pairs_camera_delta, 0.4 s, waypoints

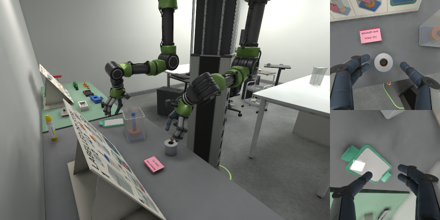R -290 16 941, -28 95 13, -33 3 -94, 56, tips 0 -37 145, 12 37 147, -12 36 147. L 27 92 699, -39 89 22, -34 -37 87, 67, tips 0 43 146, 12 -41 147, -12 -41 147. Base. Camera 457, -1 -92 -39

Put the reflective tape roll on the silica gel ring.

R: position x=-5 y=+0 z=+17 rotation rx=+13.1 ry=-21.2 rz=-15.3 grip=+1 thumb thumb_x=+0 thumb_y=+0 thumb_z=+0 middle middle_x=+0 middle_y=+0 middle_z=+0 | L: position x=+0 y=+0 z=+0 grip=+1 thumb thumb_x=+0 thumb_y=+0 thumb_z=+0 | base forward=+0 left=+0 turn_left=+0.0
